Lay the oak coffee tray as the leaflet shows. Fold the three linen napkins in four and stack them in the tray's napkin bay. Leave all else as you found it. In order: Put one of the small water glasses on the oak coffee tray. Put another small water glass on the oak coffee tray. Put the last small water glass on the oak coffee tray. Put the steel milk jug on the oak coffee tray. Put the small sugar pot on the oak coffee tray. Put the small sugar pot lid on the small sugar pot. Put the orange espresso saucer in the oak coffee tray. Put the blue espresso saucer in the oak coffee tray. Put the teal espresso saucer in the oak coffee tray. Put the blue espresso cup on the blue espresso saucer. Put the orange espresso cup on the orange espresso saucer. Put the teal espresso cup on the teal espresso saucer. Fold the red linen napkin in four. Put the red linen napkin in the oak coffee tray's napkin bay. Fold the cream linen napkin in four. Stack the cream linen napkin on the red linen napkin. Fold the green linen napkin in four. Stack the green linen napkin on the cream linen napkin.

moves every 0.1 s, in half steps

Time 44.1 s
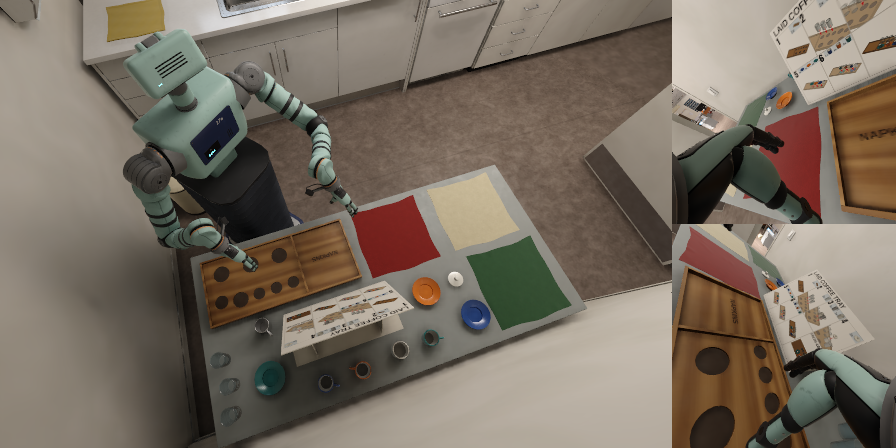C567 R412769327500600500585500448081t513490603i518589604m503590605e337771353 L501764379500600500415500552081t513510603i518411604m503411605e476745460

B488458569
B489461565
B490463560
B490466555
B491470550
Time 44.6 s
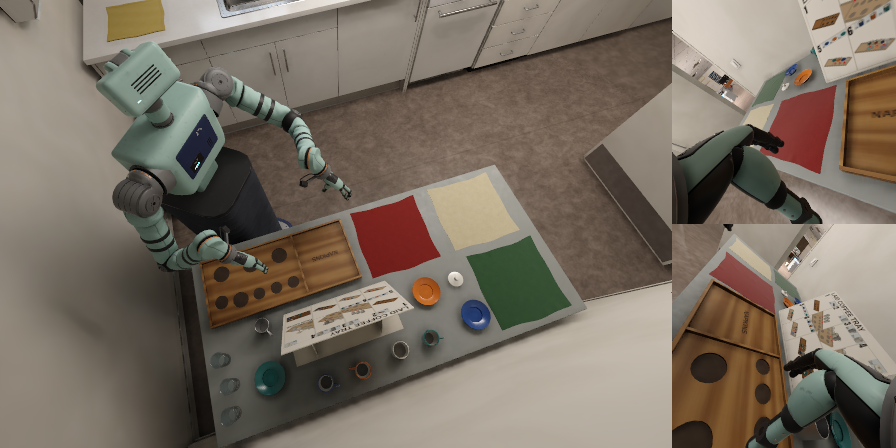C567 R420769323500600500595500469081t513490603i518589604m503590605e341771330 L494764394500600500405500531081t513510603i518411604m503411605e450745468

B492474544
B493478537
B494482530
B495485523
B497490516
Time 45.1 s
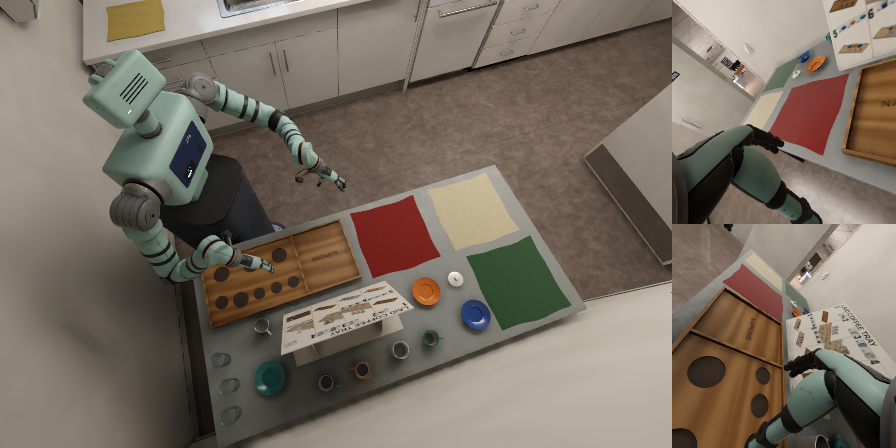C567 R425769321500600500598500481081t513490603i518589604m503590605e346771318 L489764401500600500402500519081t513510603i518411604m503411605e435745469

B498495510
hold
hold
hold
hold
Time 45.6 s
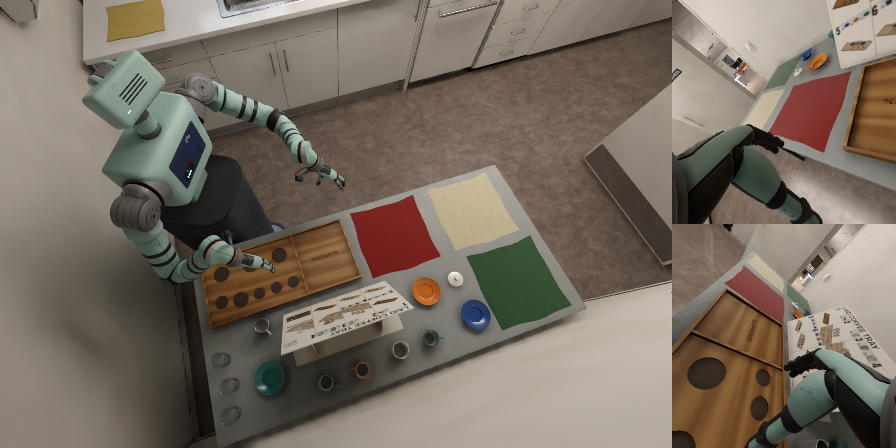C567 R425769322500600500598500482081t513490603i518589604m503590605e346771317 L489764403500600500402500518081t513510603i518411604m503411605e433745469

hold
R491496484500504500500t500504501i500496501m500496500 L492494509
R484496468500508500500m500495500 L488494520
R476496455500512500500t500504501i500495501m500495500 L485492534
R469496439500516500500t500505500i500496500m500495500 L482490543
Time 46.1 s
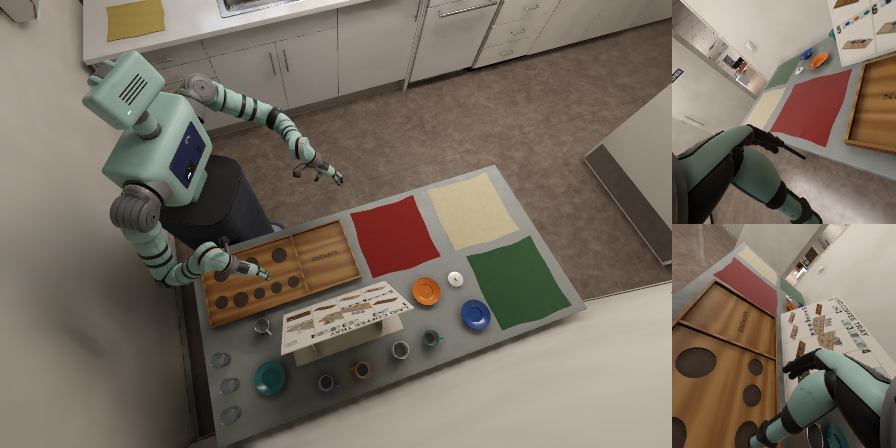C567 R421769313500600501597500475078t513494604i518584605m503585605e343770315 L487763408500600500402500518081t513510603i518411604m503411605e432746473

R463496426498518500500t500509501i500495501m500498500 L477488548
R460494419498520500500t500502500i500499500m500498500e461488489 L476488552
R461494415500520500500t500507501i500495501m500497500e465490491 L476488552
R461496415500522500500t500498500i500501500m500499500e467488490 L475488554
R461496417498522500500i500501499e469488490 L475490554
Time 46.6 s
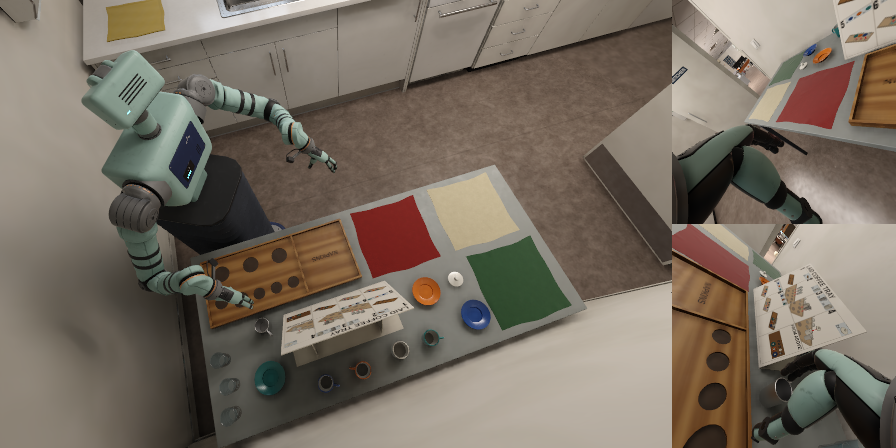C567 R411768290500600501590500457068t513500605i518580606m503581605e332767311 L480760422501600500402501518081t513510603i518411604m503411605e427748485

R459496417498522502500e476488489 L475490554
R459496415498520502500e480488490 L475488554
R461496415498520500500e484490489 L475488554
R461496417498522500500e488490488 L475488554
R459496417498522500500e492490486 L475488554
